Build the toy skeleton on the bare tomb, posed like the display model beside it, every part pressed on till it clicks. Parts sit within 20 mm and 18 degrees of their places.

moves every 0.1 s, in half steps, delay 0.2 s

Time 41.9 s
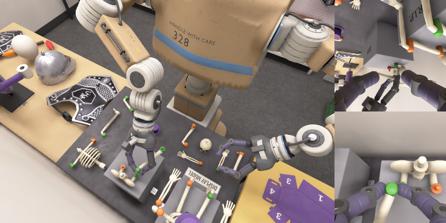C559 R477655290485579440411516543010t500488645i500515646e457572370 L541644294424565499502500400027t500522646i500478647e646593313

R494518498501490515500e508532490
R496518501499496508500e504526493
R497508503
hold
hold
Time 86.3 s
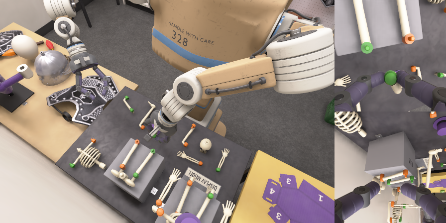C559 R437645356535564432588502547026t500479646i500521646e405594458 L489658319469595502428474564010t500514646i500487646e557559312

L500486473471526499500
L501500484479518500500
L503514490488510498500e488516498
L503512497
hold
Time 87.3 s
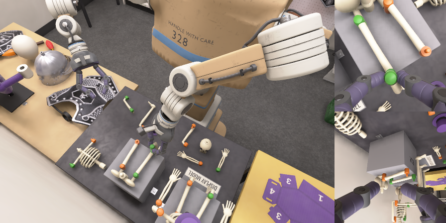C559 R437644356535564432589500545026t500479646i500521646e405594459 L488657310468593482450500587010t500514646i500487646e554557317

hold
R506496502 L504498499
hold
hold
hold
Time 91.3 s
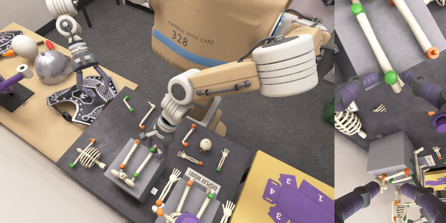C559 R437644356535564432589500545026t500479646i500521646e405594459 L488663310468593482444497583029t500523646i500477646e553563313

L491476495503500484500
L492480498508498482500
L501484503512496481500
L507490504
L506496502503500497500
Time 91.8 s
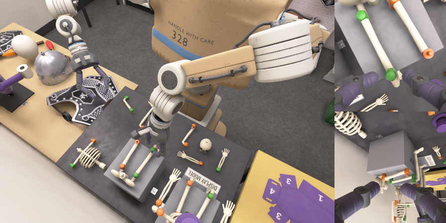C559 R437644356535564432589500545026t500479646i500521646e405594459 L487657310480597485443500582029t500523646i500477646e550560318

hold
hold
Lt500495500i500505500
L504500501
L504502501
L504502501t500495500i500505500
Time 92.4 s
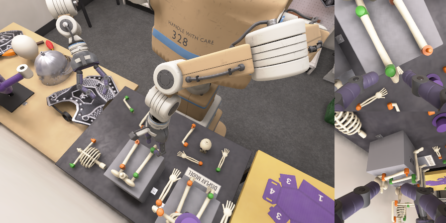C559 R437644356535564432589500545026t500479646i500521646e405594459 L488656310483598488443500582028t500522646i500478646e549560319

L504502501t500495500i500505500
hold
L502500501t500495500i500505500
L502502501t500495500i500505500
L504502501i500505500
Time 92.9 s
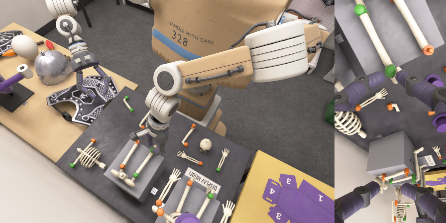C559 R437644356535564432589500545026t500479646i500521646e405594459 L488657310483598488443500582012t500514646i500485646e549561318

L504500501t500495500i500505500
L504500499t500495500i500505500
L503502499i500505500
L502506501t500496498i500506497
L503510503t500484491i500524486
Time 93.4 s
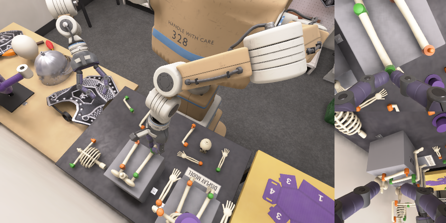C559 R437644356535564432589500545026t500479646i500521646e405594459 L488658310483598488443500582000t500507646i500492647e549561318

L504514501t500488494i500518491e494522492
L503518503t500487494i500520490e495528488
L503522503t500474484i500538474
L503528503t500465473i500549456
L503530503
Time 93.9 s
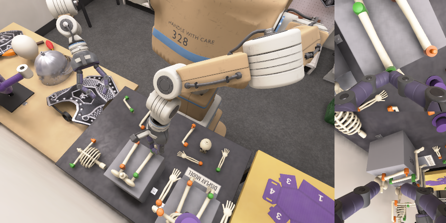C559 R437644356535564432589500545026t500479646i500521646e405594458 L488660310482598487443500582000t500505645i500494646e549564317

hold
Lt500467475
hold
R504500499503500499500t500495500i500505500 L503524503i500548458
R517514493511504491500 L504496501500500500500t500478485i500538472
R532532487525508483500 L506466500502496501500t500500497i500510493
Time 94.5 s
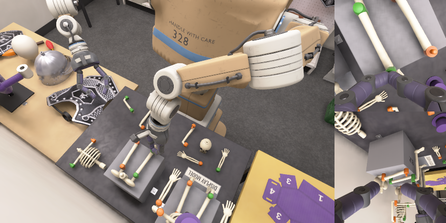C559 R437644356535564432589500545026t500479646i500521646e405594458 L488660310482598487443500582000t500503644i500493645e548564316

R547546486535510476500 L513460500509486505500t500517502i500487501
R560556490544512474500 L522472503518474510500t500518502i500484501
R565562494549516478500 L528490503525464512500i500484503
R566566496555520480500 L529498501531456514500
R563564501557522487500e512512390 L530500499534452513500
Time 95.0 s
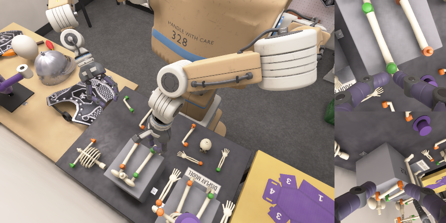C559 R446655353542573447590474535035t500474646i500526646e402597443 L489655310480598492435493575011t500515645i500488645e554561313

R561564505559524494500e522510387 L532498498536450514500
R558562510558526502500e532506382 L534494498536450514500
R552556515554526509500e542512390 L535492497536450512500
R544550519551530517500e550510397 L536492493537448510500
R540548519549532524500e560506400 L537490491535448509500
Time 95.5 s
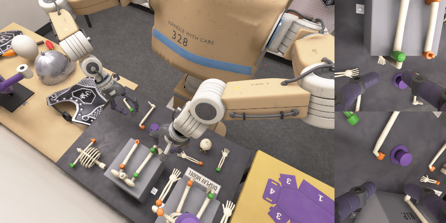C559 R463674355543588481589455495035t500474646i500526646e406601413 L497654310467594510412465533027t500522646i500479647e572568300

R530540518541530528500e567496404 L539490490535450509500
R524532516534528532500e570480413 L542488486535450509500
R517522514524524531500e566472427 L540486486535450509500
R509516511517520526500e555472448 L543488484535450509500
R504508508510512516500e535482471 L545486483534448507500
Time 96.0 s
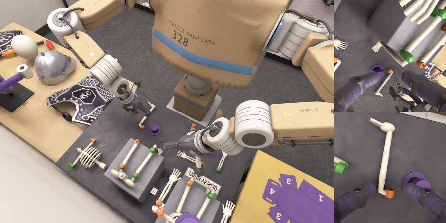C559 R472687360521597511589486456035t500474646i500526646e422600387 L507652306450584520414455474027t500522646i500478647e595576294

L550486483534448507500
L551486485534448507500
L554484484534448507500
L557484481534448507500
L561486482534450507500
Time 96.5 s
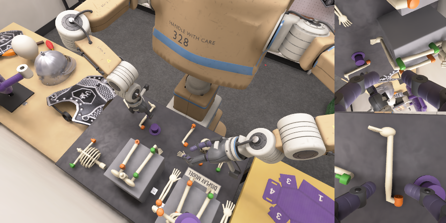C559 R473690361510598518585501447035t500474646i500526646e430596380 L520648301435574517443467425027t500522646i500478647e619584297

L560488484532452506500
L555488486527456507500
L549488491522460505500
L540490494518470504500
L524494497510484501500
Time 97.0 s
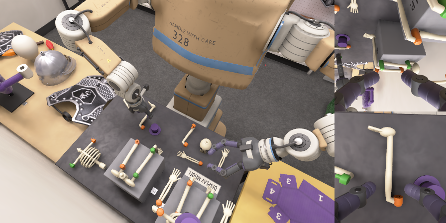C559 R473690361510598518585500448035t500474646i500526646e430597380 L536645295425565504487492401027t500522646i500478647e641590309

hold
L499496504500500500500
L497496503
hold
hold
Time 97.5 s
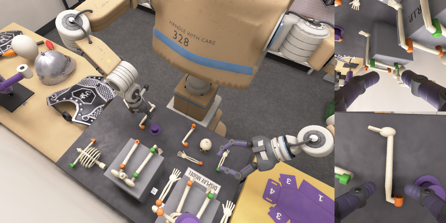C559 R473690361510598518585500448035t500474646i500526646e430597380 L541644294423564499501500400027t500522646i500478647e647591314

R499498504 L499496504
R498498506 L496496505
hold
hold
R499498502
hold
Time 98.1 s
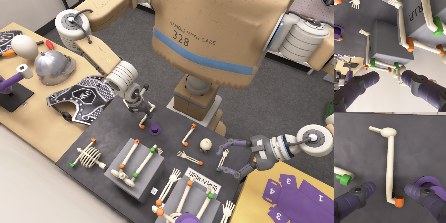C559 R473690361510598518585500448035t500474646i500526646e430597380 L541644294423564499501500400027t500522646i500478647e647591314

R500510506t500505500i500495500
R503534511
R505548512t500505500
R505546512t500505500i500495500
R503536511t500505500i500495500
R503528509t500505500
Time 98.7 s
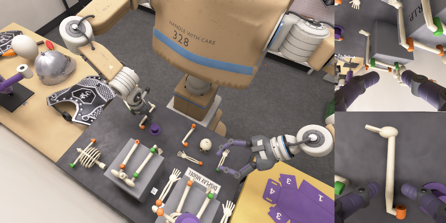C559 R473698363510598518585501448026t500479646i500521646e430601380 L541644294423564499501500400027t500522646i500478647e647591314

R502516507t500505500i500495500
Rt500505500i500495500
R499500502t500505500
Rt500505500i500495500
Rt500505500i500495500
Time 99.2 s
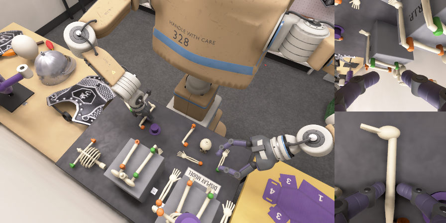C559 R474703364510598518585501448012t500486646i500515646e431606380 L541644294423564499501500400027t500522646i500478647e647591314

Rt500501499i500499499
Rt500506497i500492496
R499492502t500510495i500485493 L490498511507500498500t500507501i500493500
R499474502t500513494i500481492 L477500526522504497500
R499456497499494497500t500510496i500485494 L463500536535508495500t500506500
R495448490498480493500t500506498i500491497 L455500540543508491500e441484454
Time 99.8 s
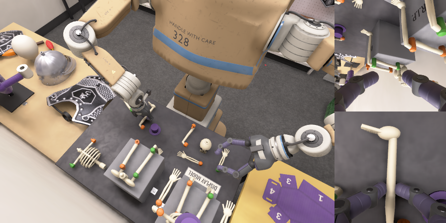C559 R474701364510598518585501448007t500489646i500512646e431606380 L539644296424565502501505400033t500525646i500476647e646591313

R494444481497466491500t500505498i500494498 L448502542549508486500e424480448
R492448472497454489500 L447500542550510481500
R492448466497446484500 L445496541552510475500
R492446466493442483500i500492497 L441494538551508472500
R492440466491440482500t500507497i500490496 L436490536550508470500
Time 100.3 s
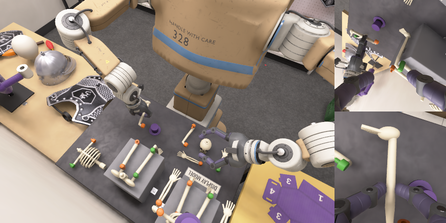C559 R472688358513597519596492474007t500488646i500512646e430596380 L527645307434565537496547412041t500529646i500472647e628587300

R494436467489440482500t500509496i500488495 L430484534549508465500
R498436468489442482500t500510496i500486494e514446496 L424476532545508464500
R499436470487442481500t500511495i500484493 L419468535541510463500
R500434473487442481500t500512495i500482492 L419460537537508464500
R500432473485442481500 L421456537529506469500
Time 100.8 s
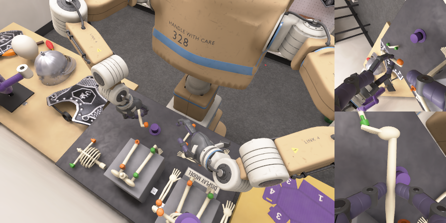C559 R471672348519596519592476530007t500489646i500512646e432583379 L508641316459557571512581442041t500529646i500472647e595586292

R504430474483442482500 L431458538523506476500
R506428477483442482500 L447460535516506482500
R507430479483444482500 L466470527509504490500
R508436482482450484500 L487486513
R509442484483458486500 L499496504502500501500
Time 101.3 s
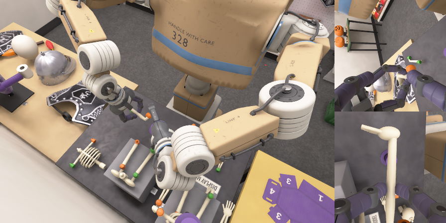C559 R472653340526595517557471577006t500489646i500512646e436569380 L490630326477547585530587460041t500529646i500472647e559582303

R508450490487464489500t500510496i500485494
R506464494490474492500t500506497i500491496 L503498503
R504482499495488496500t500505498i500493497
R501496503
hold
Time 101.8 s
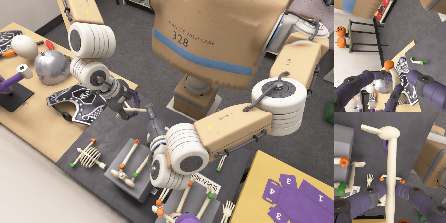C559 R473641337531594514525478594007t500488646i500512646e440560382 L489629326478546586530587461041t500529646i500472647e555582305

hold
hold
hold
L507498504
hold
hold
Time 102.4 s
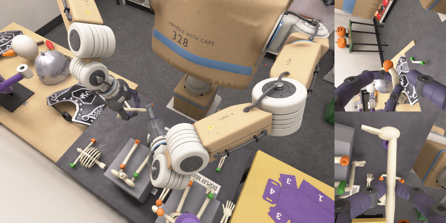C559 R473641337531594514525477594007t500488646i500512646e440560382 L489630326477546586530587461041t500529646i500472647e556582305

hold
L493504521502498492500t500495500i500506500
L484512537506496487500
L485514539505498491500
L493512535t500496500i500506500
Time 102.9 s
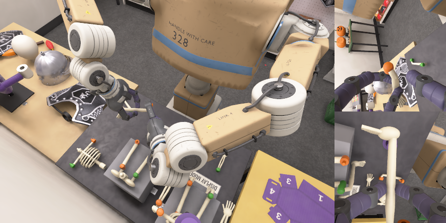C559 R473641337531594514525477594007t500488646i500512646e440560382 L488631329478545586533587463037t500527646i500474647e555582305

L497510528t500496500i500506500
L500506519t500496500i500506500
L503502511t500496500i500506500
Lt500496500i500506500
Lt500496500i500506499
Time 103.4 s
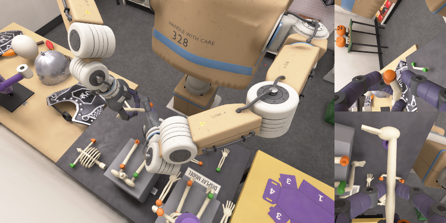C559 R473641337531594514525477594007t500488646i500512646e440560382 L486634335479545587536586464022t500521646i500482647e554586305

Lt500496500i500506499
Lt500496500i500506500
Lt500498499i500505498
Rt500504498i500494498 Lt500493497i500512495
Rt500501499i500498499 Lt500488495i500518491
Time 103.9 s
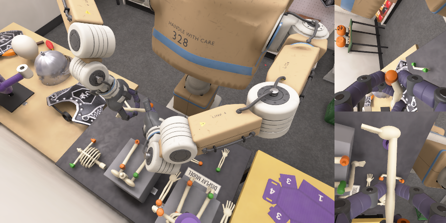C559 R473641337531594514525477594007t500488646i500512646e440560382 L486634335479545587536586464013t500517646i500487648e554586305

Rt500499500i500501500 Lt500487495i500518491
Rt500497500i500503500 Lt500487495i500519491
Rt500495500i500505500
Rt500491500i500508500
Rt500493500i500506500
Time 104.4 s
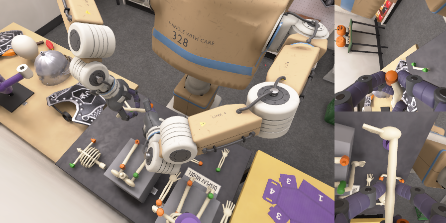C559 R473641337531594514525477594012t500486646i500514646e440560382 L486634335479545587536586464010t500516646i500489646e554586305

hold
R501494503t500499500
R496480501
R487464500499500497500
R477462505497506491500
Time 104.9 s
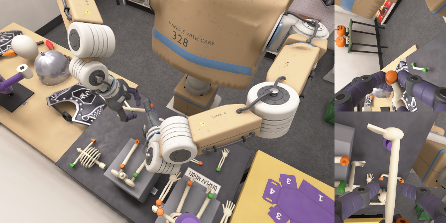C559 R473640337531594514525477594026t500478646i500521646e440560382 L486634335479545587536586464010t500516646i500489646e554586305

R466470514491514482500 L503498505
R456494526483522474500 L503510509494504504500
R448518531476532469500 L505522516486510510500
R442528536472540470500e377576626 L508532521478516516500
R442526536469546473500e404576641 L510540522474520521500
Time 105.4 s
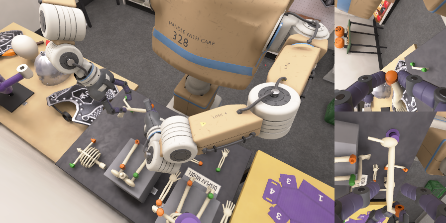C559 R465634339546589500534482592026t500478646i500521646e427561393 L487636336480547586533586461010t500516646i500489646e554586305

R441522538468552477500 L516546522469524526500
R440518542470554482500 L519550521465528531500
R442514544476554490500 L518548516464534533500
R443512545481552494500 L515546511464536534500
R450512543484544497500 L513542506462536534500
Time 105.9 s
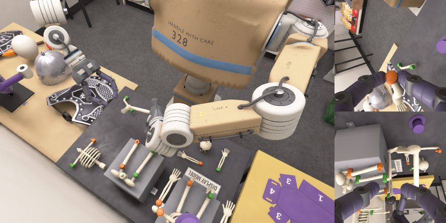C559 R448641348552571453570495571026t500478646i500521646e403581433 L489649341485565574502575434010t500516646i500489646e556585304

R462514538490536499500 L511536504462538532500e496470505
R480508523496522501500 L509532499464540533500
L508528496467540531500
R502498501500500500500 L504524493467540531500
L502520492465542531500
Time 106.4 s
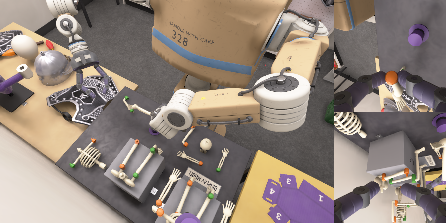C559 R437644357534564431589500545026t500478646i500521646e405591459 L491661342485583554455543422010t500516646i500489646e556579305

L500514494465542529500
L499512491465542529500
L495510488464544528500
L494506485464542526500
L492502485463544524500
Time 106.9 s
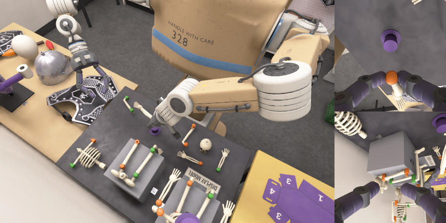C559 R437644357535564432589500545026t500478646i500521646e405591459 L490667339478592532419501441010t500516646i500489646e555573307

L491500482463544524500e487474521
L488496484463544522500
L488492484462544519500
L487490481460542519500e492488512
L487488481460542519500e496496505
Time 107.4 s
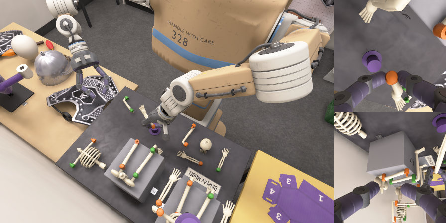C559 R437644356535564432589500545026t500478646i500521646e405591459 L487667333466594511406468485010t500516646i500489646e552566312

L485486481459544516500e497502501
L485484481457544516500e495502503
L485482482456542513500e489492513
L483478480455542510500e490496511
L483476480453540508500e494500506
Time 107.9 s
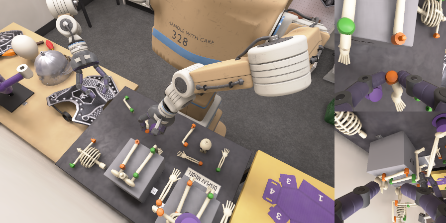C559 R437644356535564432589500545026t500478646i500521646e405591459 L482664327452588492417459537010t500516646i500489646e551564314

L483474480453538508500e494502504
L485476481454536506500e495504503
L487478483459532503500e491500508
L490478486463526503500e496504501
L492482487468520502500e497510497
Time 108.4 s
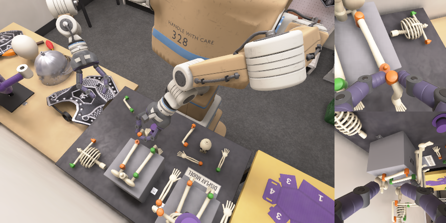C559 R437644356535564432589500545026t500478646i500521646e405591459 L476658321441577475441480578010t500516646i500489646e549563316

L496500492479514501500e493520496
L499514497489508501500
L502512501
hold
L504498501
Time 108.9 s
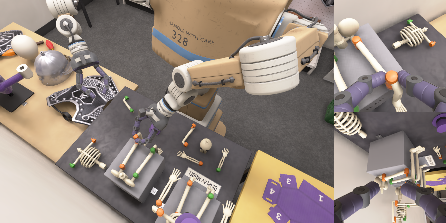C559 R437644356535564432589500545026t500478646i500521646e405591459 L474658319436570469453497588010t500516646i500489646e548566316

hold
hold
hold
R504498499 L503498499
R505496497
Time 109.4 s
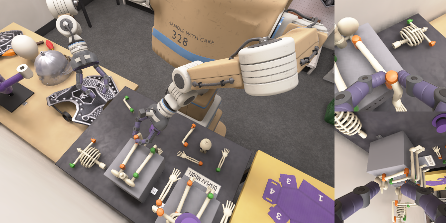C559 R437644356535564432589500545026t500478646i500521646e405591459 L474658319436570469453497588010t500516646i500489646e548567316

hold
L504496499
hold
hold
L502502501498490499500e489520501
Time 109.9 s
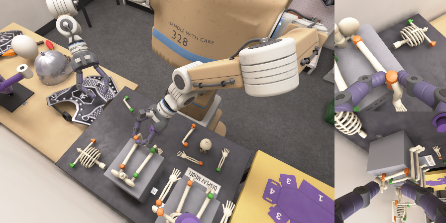C559 R437644356535564432589500545026t500478646i500521646e405591459 L474658318436570469453497588010t500516646i500489646e548567315

L500508500499484497500e480532504
L499510502499488497500e481526506
L502510501500494500500
hold
hold
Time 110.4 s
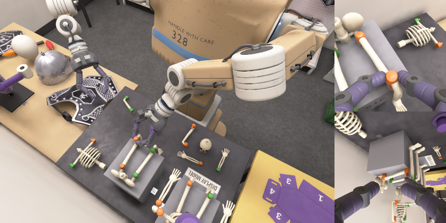C559 R437644356535564432589500545026t500478646i500521646e405591459 L474660318440571463446498584010t500516646i500489646e545571316

hold
hold
L501500503
L501504503
L503504503
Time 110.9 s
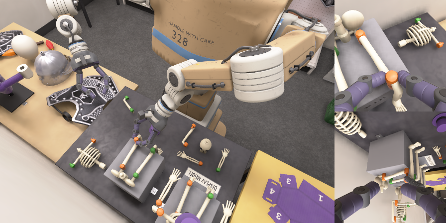C559 R437644356535564432589500545026t500478646i500521646e405591459 L474661318440571463446498584010t500516646i500489646e545572316

L503504503
L504506501
L504506501e501520492
L504504501e504522489
L502504501e503520490
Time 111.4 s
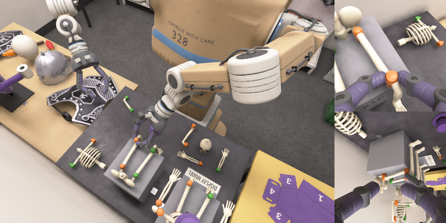C559 R437644356535564432589500545026t500478646i500521646e405591459 L473663318440571463446498584010t500516646i500489646e544574316

Le499510497
R504498501 Li500518492
hold
hold
Lt500490496i500514494
